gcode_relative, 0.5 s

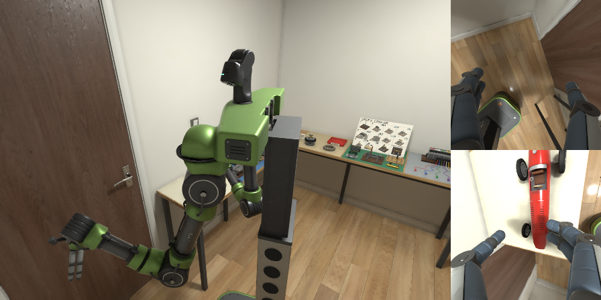R 406 -472 976, 38 -26 -89, -85 28 -45, 66, tips 0 -42 145, 12 40 146, -12 41 146. L 589 336 1053, 29 13 -95, 69 -71 11, 126, tips 0 75 145, 12 -74 147, -12 -74 147. Base. Camera -164 738 1786, 30 -85 -42, -95 -32 -3

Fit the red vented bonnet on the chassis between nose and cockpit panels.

M2
